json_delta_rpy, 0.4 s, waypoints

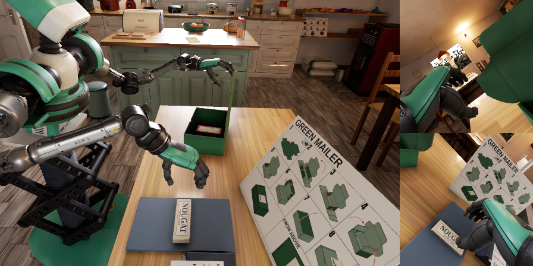R 539 -371 947, 0 0 -100, 98 20 0, 54, tips 15 12 124, 21 81 126, 4 82 125, -13 82 122, -27 84 109. L 697 266 1000, 68 -22 -70, -68 19 -71, 65, tips 15 -6 124, 21 -87 126, 4 -87 125, -12 -87 122, -27 -88 110. Base. Camera 570 -871 1400, 1 85 -52, 100 0 3

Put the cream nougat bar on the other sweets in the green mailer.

{"right": {"position": {"x": -2.6, "y": -15.9, "z": -66.7}, "rotation": {"roll": 0.1, "pitch": 0.0, "yaw": -11.2}, "thumb": {"thumb_x": -0.1, "thumb_y": 0.0, "thumb_z": 0.0}, "index": {"index_x": 0.0, "index_y": -0.2, "index_z": 0.0}, "middle": {"middle_x": 0.0, "middle_y": 0.1, "middle_z": 0.0}, "ring": {"ring_x": 0.0, "ring_y": -0.2, "ring_z": 0.0}, "little": {"little_x": -0.1, "little_y": 0.0, "little_z": 0.0}}, "left": {"position": {"x": 0.2, "y": 0.1, "z": -0.6}, "thumb": {"thumb_x": 0.3, "thumb_y": -0.8, "thumb_z": -0.2}, "index": {"index_x": 0.0, "index_y": 0.2, "index_z": 0.0}, "ring": {"ring_x": -0.5, "ring_y": 0.1, "ring_z": 0.0}, "little": {"little_x": -0.4, "little_y": -1.9, "little_z": -0.1}}, "base": {"forward": 0.0, "left": -0.1, "turn_left": 0.0}}
